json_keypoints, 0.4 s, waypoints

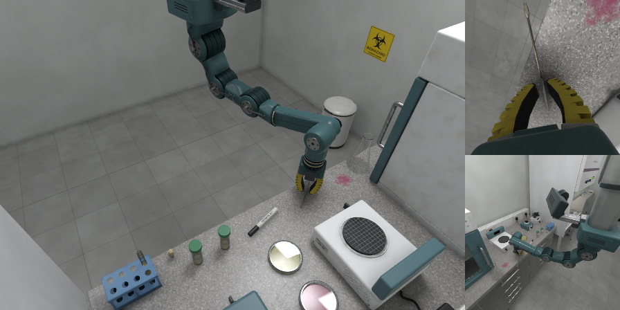R 531 -17 931, 1 0 -100, 88 48 0, 19. Base. Camera 853 -634 1739, -54 47 -70, 67 74 -2
{"arm": {"points": [530.5, -16.6, 1050.8, 514.1, -26.1, 930.7, 548.3, -7.4, 930.9]}, "base": [0.0, 0.0, 0.000]}

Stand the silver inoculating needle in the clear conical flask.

{"arm": {"points": [489.9, -5.8, 1064.1, 495.4, -5.0, 942.4, 531.9, 14.0, 951.5]}, "base": [0.2, 0.2, 0.000]}
